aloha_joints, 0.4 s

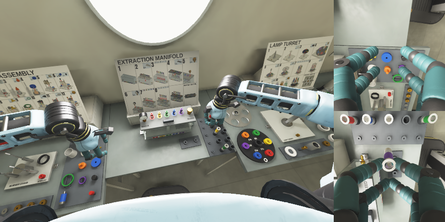R joints 75 63 -92 116 -104 79 49, 413 -242 189, 0 0 -100, -100 -9 0, 7, tips 19 -12 129, 19 11 130, -19 5 129, -19 -4 128. L joints 105 75 -124 139 -102 75 -108, 317 243 220, 0 0 -100, -99 -12 0, 32, tips 19 24 131, 19 -24 131, -19 -24 131, -19 23 131. Torso joints 828. Base. Head -5 55. Camera 125 -6 717, 57 -5 -82, -9 -100 0
[1.840, 1.314, -2.159, 2.434, -1.784, 1.304, -1.890, 0.29, 0.019, 0.024, 0.131, 0.019, -0.024, 0.131, -0.019, -0.024, 0.131, -0.019, 0.023, 0.131, 1.300, 1.095, -1.605, 2.018, -1.808, 1.381, 0.860, 0.06, 0.019, -0.012, 0.129, 0.019, 0.011, 0.130, -0.019, 0.005, 0.129, -0.019, -0.004, 0.128, 0.828, 0.000, 0.000, 0.000, -0.089, 0.961]

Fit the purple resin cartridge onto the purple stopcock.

[1.841, 1.317, -2.159, 2.436, -1.783, 1.305, -1.890, 0.28, 0.019, 0.024, 0.131, 0.019, -0.024, 0.131, -0.019, -0.023, 0.131, -0.019, 0.024, 0.131, 1.435, 0.755, -1.553, 1.790, -1.688, 1.520, 0.942, 0.00, 0.019, 0.014, 0.114, 0.019, -0.028, 0.099, -0.019, -0.030, 0.099, -0.019, 0.030, 0.099, 0.828, 0.000, 0.000, 0.000, -0.092, 0.960]
